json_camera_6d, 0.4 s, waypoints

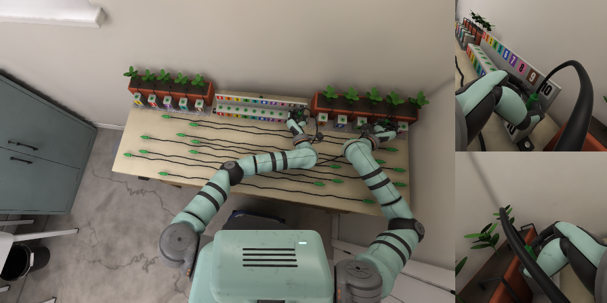R 603 -117 863, 35 -76 55, 93 25 -25, 3, tips 15 27 91, 15 48 92, 6 37 53. L 295 -161 927, 49 -75 46, 87 46 -17, 3, tips 17 -28 90, 16 -48 91, 5 -38 52. Base. Camera 940, -10 -27 -96
{"right": {"position": [0.603, -0.117, 0.863], "rotation": [-0.053, -0.600, -0.798, 0.935, 0.251, -0.251], "gripper": 0.003, "thumb": [0.015, 0.027, 0.091], "index": [0.015, 0.048, 0.092], "middle": [0.006, 0.037, 0.053]}, "left": {"position": [0.295, -0.161, 0.927], "rotation": [0.085, -0.479, -0.874, 0.870, 0.463, -0.169], "gripper": 0.003, "thumb": [0.017, -0.028, 0.090], "index": [0.016, -0.048, 0.091], "middle": [0.005, -0.038, 0.052]}, "base": [0.000, 0.000, 0.000]}

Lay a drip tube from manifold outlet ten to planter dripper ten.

{"right": {"position": [0.604, -0.115, 0.870], "rotation": [-0.046, -0.607, -0.794, 0.936, 0.252, -0.246], "gripper": 0.000, "thumb": [0.015, 0.036, 0.086], "index": [0.017, 0.039, 0.087], "middle": [0.006, 0.037, 0.053]}, "left": {"position": [0.296, -0.160, 0.935], "rotation": [0.126, -0.496, -0.859, 0.879, 0.458, -0.136], "gripper": 0.000, "thumb": [0.017, -0.040, 0.084], "index": [0.018, -0.037, 0.084], "middle": [0.005, -0.037, 0.053]}, "base": [0.000, 0.000, 0.000]}
